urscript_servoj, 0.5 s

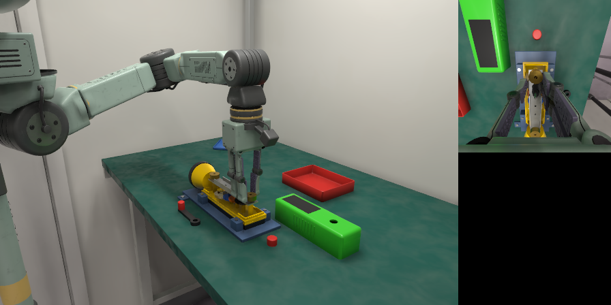R joints -6 103 82 114 75 91 -1, 491 -349 82, 0 -1 -100, -95 31 -1, 27. Torso joints 602. Base. Camera -29 -739 376, 73 61 -31, 64 -77 -2
servoj([-0.1124, 1.8017, 1.4280, 1.9984, 1.3073, 1.5926, -0.0249])
rq_move(197)
set_torso([0.602])
set_base([0.000, 0.000, 0.0000])

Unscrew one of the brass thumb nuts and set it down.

servoj([-0.0489, 1.8112, 1.4460, 1.9558, 1.3034, 1.5886, -0.0825])
rq_move(227)
